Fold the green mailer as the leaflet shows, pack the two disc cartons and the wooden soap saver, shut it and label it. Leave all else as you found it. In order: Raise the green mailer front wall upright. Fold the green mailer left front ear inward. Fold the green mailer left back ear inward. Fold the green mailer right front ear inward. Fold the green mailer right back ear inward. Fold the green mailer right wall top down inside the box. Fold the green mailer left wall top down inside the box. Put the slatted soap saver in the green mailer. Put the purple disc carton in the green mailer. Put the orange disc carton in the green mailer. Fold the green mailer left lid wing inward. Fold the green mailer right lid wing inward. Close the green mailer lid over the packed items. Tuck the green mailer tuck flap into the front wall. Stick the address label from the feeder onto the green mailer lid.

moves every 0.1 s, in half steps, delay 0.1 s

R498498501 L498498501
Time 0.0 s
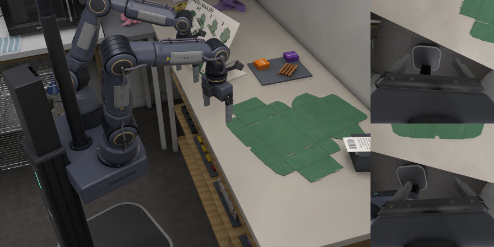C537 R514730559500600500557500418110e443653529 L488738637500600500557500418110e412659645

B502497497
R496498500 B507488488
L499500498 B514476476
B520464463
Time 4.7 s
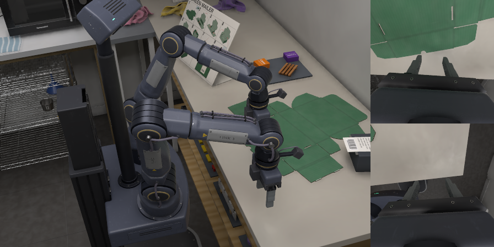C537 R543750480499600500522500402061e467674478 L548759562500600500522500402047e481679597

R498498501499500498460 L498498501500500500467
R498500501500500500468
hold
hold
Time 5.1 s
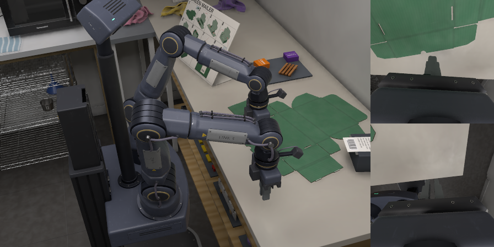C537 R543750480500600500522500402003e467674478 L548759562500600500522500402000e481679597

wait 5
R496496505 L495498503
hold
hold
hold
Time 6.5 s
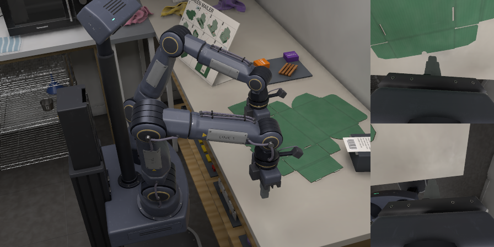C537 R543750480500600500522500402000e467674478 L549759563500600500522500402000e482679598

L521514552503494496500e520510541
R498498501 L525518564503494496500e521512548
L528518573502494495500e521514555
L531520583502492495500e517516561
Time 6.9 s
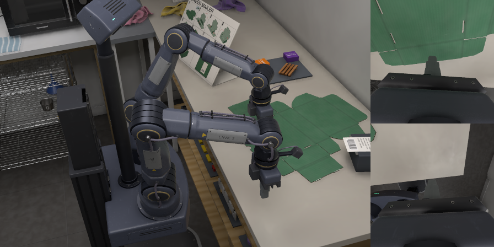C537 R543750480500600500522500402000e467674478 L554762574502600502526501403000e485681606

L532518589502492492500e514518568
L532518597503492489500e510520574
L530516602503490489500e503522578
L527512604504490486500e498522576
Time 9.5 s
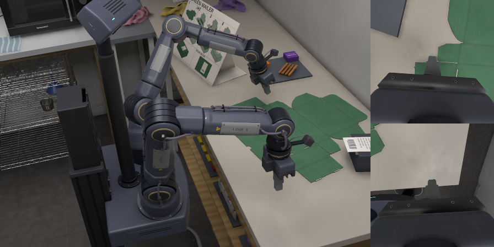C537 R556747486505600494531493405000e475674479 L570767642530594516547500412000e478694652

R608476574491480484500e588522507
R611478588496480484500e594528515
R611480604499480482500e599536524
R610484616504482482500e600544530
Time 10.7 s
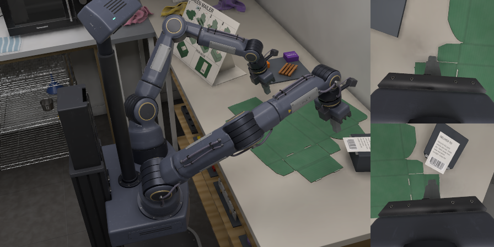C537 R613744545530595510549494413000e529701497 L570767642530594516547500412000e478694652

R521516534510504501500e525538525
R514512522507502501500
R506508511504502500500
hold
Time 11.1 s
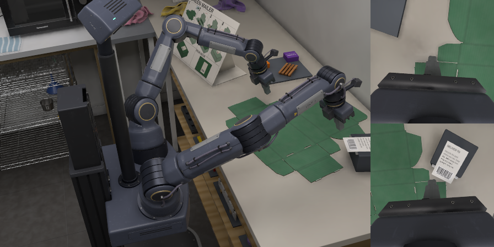C537 R618747552530594516547500412000e534708502 L570767642530594516547500412000e478694652

hold
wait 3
R498498496
hold
hold
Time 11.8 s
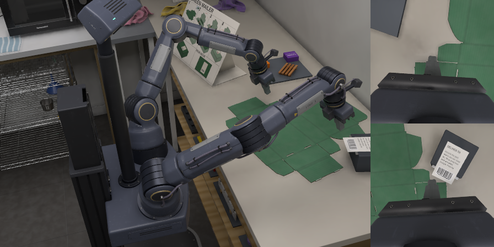C537 R618747552530594516547500412000e535708502 L570767642530594516547500412000e478694652

hold
R477534487 L497512499
R461570478 L496526497
R472592481 L497534495
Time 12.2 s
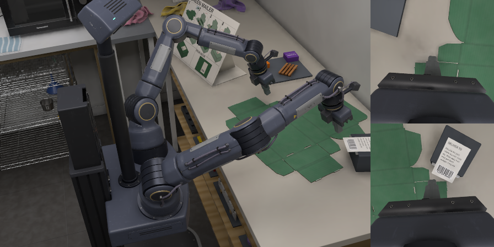C537 R615752550530594516547500412000e534708499 L570769643530594516547500412000e478694653

R499592498e516530480 L498532496
R516586509 L499530498
R522574511 L499526498
R514554509 L498518496
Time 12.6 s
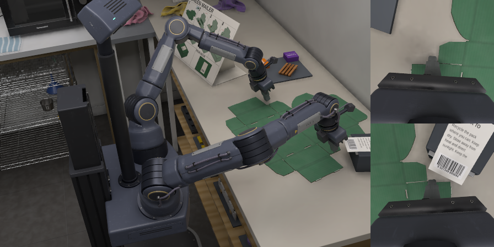C537 R616771550530594516547500412000e535711492 L570776642530594516547500412000e480696653

R503542505 L494512494
R484522500 L487506489
R465506494500502500500 L476504481500502500500
R442502486500504500500 L461504478498504501500
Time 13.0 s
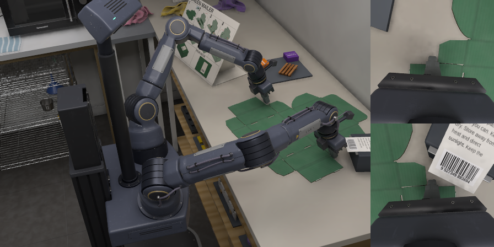C537 R615778551531594516547500411000e537715493 L569778641531594516547500412000e480696653

R431502478501506502500e469468460 L450504479499506503500
R425502475499506503500e466468459 L447504481499508503500
R427502474499506503500 L448504483499508503500
R424502473499508503500 L444504485499506503500
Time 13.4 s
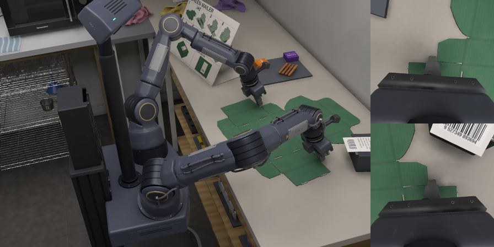C537 R602778547532594515543500410000e530707485 L560778637532594515542500409000e475692652

R427502474499508503500 L444504485499506503500
R428502475499506503500 L446504484499506503500
R427502474499506503500 L446504484500508500500e466486500
R425502475499508503500 L446504484498508501500
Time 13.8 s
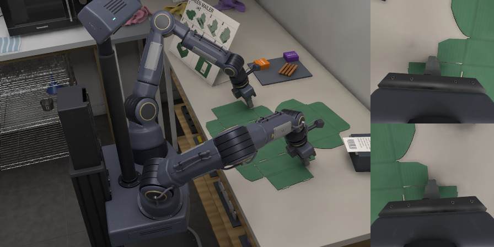C537 R588778542532594513538500408000e521698479 L550778634532594513538500408000e467688651

R430502476498508501500 L449504485499506503500
R439502480499506503500e463478486 L454504486499506503500
R449496482499504503510e467484486 L459500488
R467462490498498501506e465480489 L477478494499502503500
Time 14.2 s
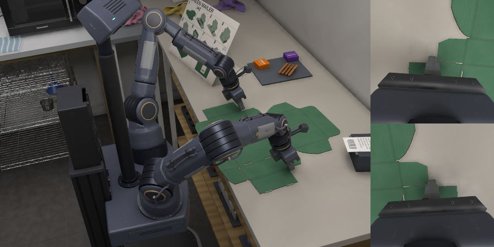C537 R575778538533594512534500406000e511691476 L541778631533594511534500406000e460684650

R477428499495488496515e459474495 L493458495499502503517
R456436508486468491500 L502460478499500507500
R424474516478448489518 L499482455496500514534
R406494524475438486500 L500494441494500515500
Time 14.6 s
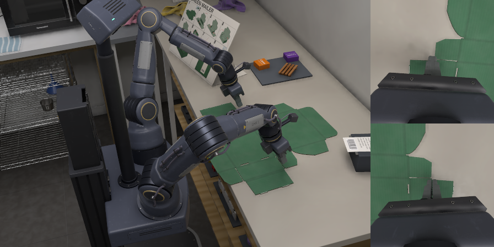C537 R566768538534593510548492412002e502686474 L540772628529595511533500406000e456682648

R401500524475436484538 L499500439494500515540
R400502525475436484500 L497504436494500515536
R400504525474438485527 L497504436494500515538
R401504524475438486500 L498504437494500515500
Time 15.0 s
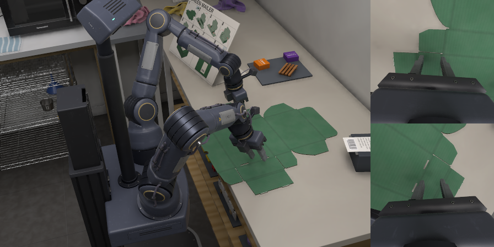C537 R545768543541591510579471446047e490679475 L540772615519598506533500406051e465685648

R401504524475438486512 L499504439496500514526
R401504524475438486500 L496502438496500514500
R400504525475438486513 L495502437494500515519e553522489
R404502524476440486500 L497502440494500515500
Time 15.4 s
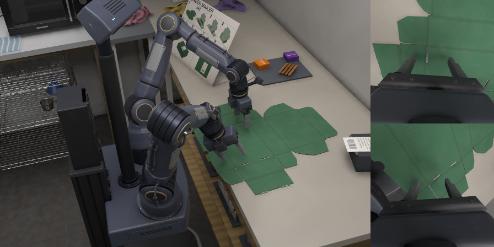C537 R525769548545588513589455493072e479675477 L539773602508600503533500406091e475688645

R412502522477444487500 L499504444496500514500
R441502513485464492500 L498502462498500508500
R473502508495484498500 L499500485
R491500505
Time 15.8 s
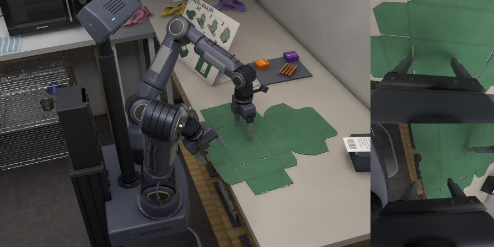C537 R510770551548586516582450528078e474674478 L539774592500600501533501406100e485691643

hold
R498498501500500500500
hold
hold
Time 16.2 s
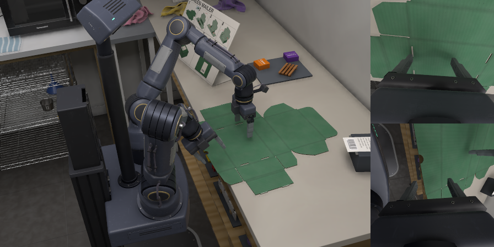C537 R509770552547587516582450529078e474674478 L540774592500600500533500406100e485691642

hold
hold
R510520501e568512504 L498516496
R521540505e619524518 L499534494
R529552507e622530527 L502538495
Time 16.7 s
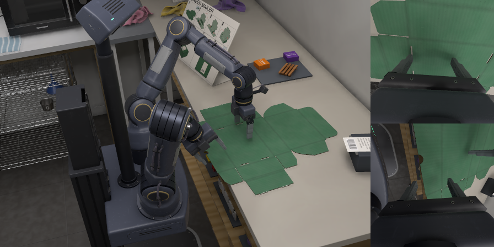C537 R511773552547587516582450529078e480675479 L539776592500600500533500406100e485692642

R525542509e589526529 L498528496498502501500
R522508506 L496522500
R522468506502502499487
R520446507
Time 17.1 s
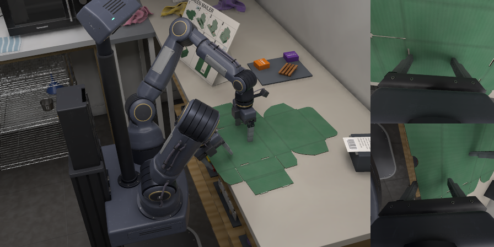C537 R516778554547587516582450529078e498680483 L540778591500600500533500406099e487693642

R521444509500500500461
R527456513498500508500
R530472513494500519460
R524492510492500527468
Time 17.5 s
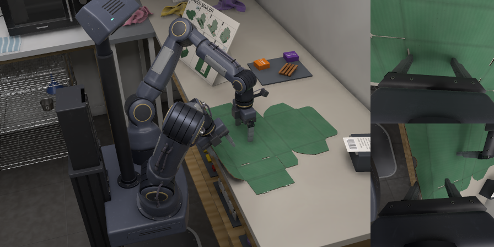C537 R520768555543589515584455529057e489678479 L540778591501600500534500406099e487693642

R515504506489500533473
R508508502487500534500
R503508501488500536491e573538508
R498508501488500536500
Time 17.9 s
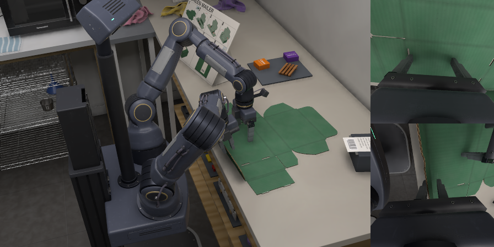C537 R523769556520598507592479532017e501683479 L540778591501600500534500406099e487693642

R497508499489500533500
R498506501492500523500
hold
hold
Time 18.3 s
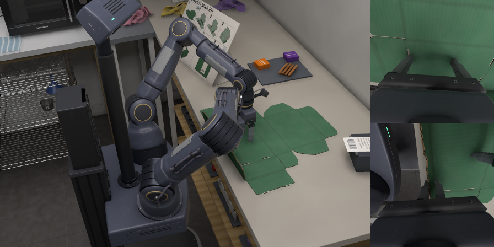C537 R522771556500600500594500533015e513690481 L540778591500600500534500406099e487693642

R500498500500500500486
hold
hold
hold
hold
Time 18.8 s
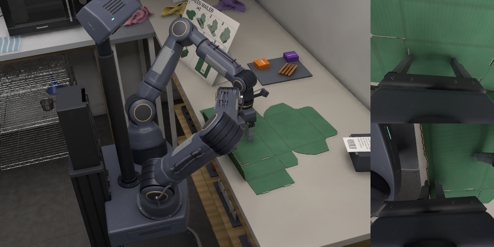C537 R522771556500600500594501533007e513690482 L540778591500600500534500406099e487693642

hold
hold
hold
L494500501
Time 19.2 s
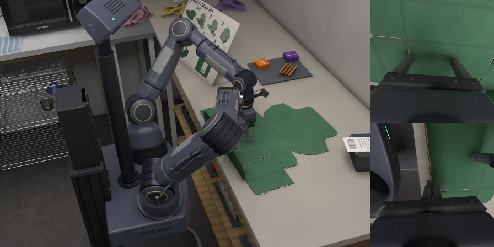C537 R523771556501600500594499533003e513690481 L540778591500600500533500406100e487693642

L488474504497502499460
L462440514492502498460
L433414527485500494460
L414410535483500493500
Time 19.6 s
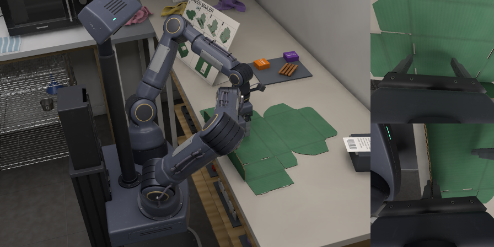C537 R523770556500600500594500533003e513690481 L535770593501600496532496405100e481690644

R496500500 L409416538484500495460
R497500499500500500500 L407442534485500497460
L405468531486500496460
L403492530486500496460
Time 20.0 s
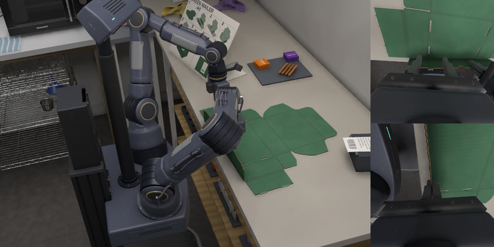C537 R522770556500600500594499533003e513690481 L516756601506599485532484407046e448678642

L399506532486500496462
L417532527487500498500
L457568517
L502582512497502499500
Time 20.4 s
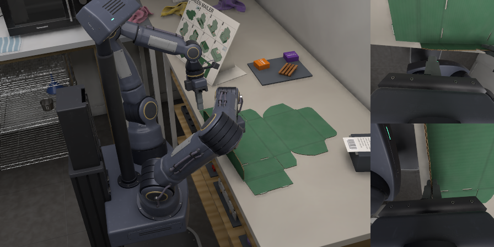C537 R522770556501600500594499533003e513690481 L498760606509597476532475409000e422672618

L538562516
L561530512500500500500
L575510500
L573504479
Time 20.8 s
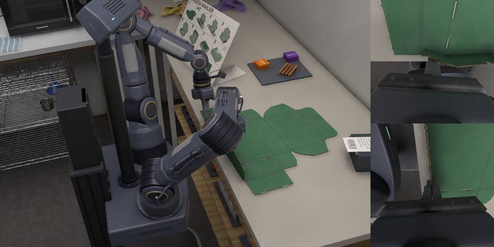C537 R523770556500600500595500533003e513689481 L507771609508596475531474409000e434673632

L564502454
L543500436
L521498425e557516517
L500498428e539508504
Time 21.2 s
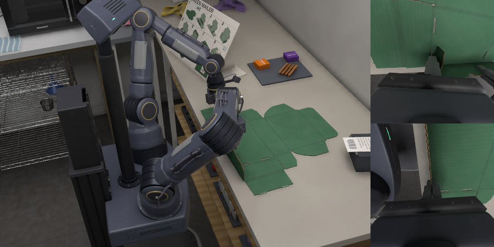C537 R523770556500600501595499532003e512690481 L519771599508597475532474409000e450679645

L480498438e518500495
L479488461
L495464491
L513446511
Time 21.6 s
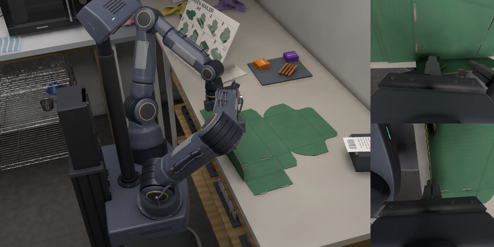C537 R522770556500600501594499533003e512689481 L517770588508597476531474409000e455680645

L518440517
R497492499 L518446533495500498500
R497472499 L520454566486500496500
R497454499 L524460594480500493500
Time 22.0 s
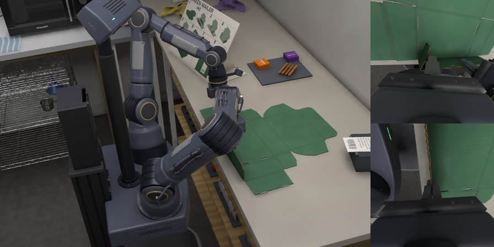C537 R522769556500600501594500533003e512689481 L521758594509596473531471410000e449678643

R500446500 L525464605476500490500
R500448500 L532478601477500492500
R497448499 L543498597478500494500
R497446499e487494498 L553522594480500493500
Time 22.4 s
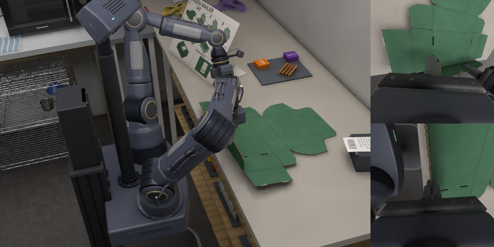C537 R523758556500600500594500533003e508686480 L527752616515589457529455416000e443678643

R497446499 L560542586483500493500
R499448498 L555556568488500495500e553564576
R499450498 L543568545491500496500
R497458499 L527576524
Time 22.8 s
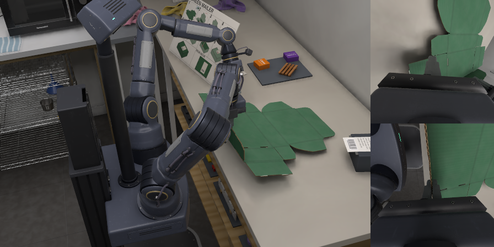C537 R523747556500600500594500533003e505685480 L539761633518583447527444422000e453689658

R496476497 L514580504
L509562479
L514530454500500500500
R499520498 L515508449
